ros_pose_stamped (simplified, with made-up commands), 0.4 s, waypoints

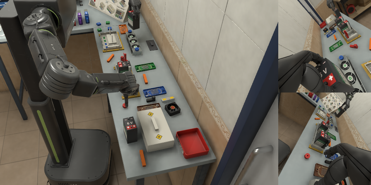R 391 -222 1052, 0 -2 -100, 11 99 -2, 80, tips 12 -7 104, 19 86 105, 6 86 106, -8 34 56, -18 32 50. L 388 466 1106, 0 0 -100, -52 85 0, 64, tips 12 -2 105, 20 -78 105, 5 -78 105, -8 -36 47, -18 -35 43. Base. Camera 452 -1049 1886, -1 72 -69, 100 2 1
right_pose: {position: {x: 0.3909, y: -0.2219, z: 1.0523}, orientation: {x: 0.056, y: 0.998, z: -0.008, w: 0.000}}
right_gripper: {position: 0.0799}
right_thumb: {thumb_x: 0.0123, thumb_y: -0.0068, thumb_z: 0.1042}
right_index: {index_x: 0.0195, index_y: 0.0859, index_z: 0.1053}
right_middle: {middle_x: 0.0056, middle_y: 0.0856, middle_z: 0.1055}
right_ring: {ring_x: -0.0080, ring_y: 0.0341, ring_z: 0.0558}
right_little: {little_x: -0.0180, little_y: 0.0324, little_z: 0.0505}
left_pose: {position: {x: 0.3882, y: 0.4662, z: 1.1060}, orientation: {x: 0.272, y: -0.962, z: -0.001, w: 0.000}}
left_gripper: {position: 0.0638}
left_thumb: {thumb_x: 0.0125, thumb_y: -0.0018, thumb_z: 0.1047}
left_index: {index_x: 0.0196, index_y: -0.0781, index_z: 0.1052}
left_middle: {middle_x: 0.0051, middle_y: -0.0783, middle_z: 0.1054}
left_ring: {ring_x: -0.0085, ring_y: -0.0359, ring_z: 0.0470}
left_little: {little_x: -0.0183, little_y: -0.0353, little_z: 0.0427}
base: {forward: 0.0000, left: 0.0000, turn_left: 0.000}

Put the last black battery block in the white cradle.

right_pose: {position: {x: 0.4029, y: -0.3219, z: 1.0528}, orientation: {x: -0.141, y: 0.990, z: -0.001, w: 0.000}}
right_gripper: {position: 0.0801}
right_thumb: {thumb_x: 0.0123, thumb_y: -0.0069, thumb_z: 0.1041}
right_index: {index_x: 0.0194, index_y: 0.0866, index_z: 0.1049}
right_middle: {middle_x: 0.0056, middle_y: 0.0858, middle_z: 0.1055}
right_little: {little_x: -0.0175, little_y: 0.0323, little_z: 0.0503}
left_pose: {position: {x: 0.3722, y: 0.3688, z: 1.1099}, orientation: {x: -0.008, y: -1.000, z: 0.000, w: 0.001}}
left_gripper: {position: 0.0487}
left_thumb: {thumb_x: 0.0145, thumb_y: -0.0384, thumb_z: 0.0992}
left_index: {index_x: 0.0185, index_y: -0.0582, index_z: 0.1043}
left_middle: {middle_x: 0.0049, middle_y: -0.0589, middle_z: 0.1024}
left_ring: {ring_x: -0.0090, ring_y: -0.0354, ring_z: 0.0467}
left_little: {little_x: -0.0180, little_y: -0.0353, little_z: 0.0426}
base: {forward: 0.0001, left: 0.0001, turn_left: 0.000}
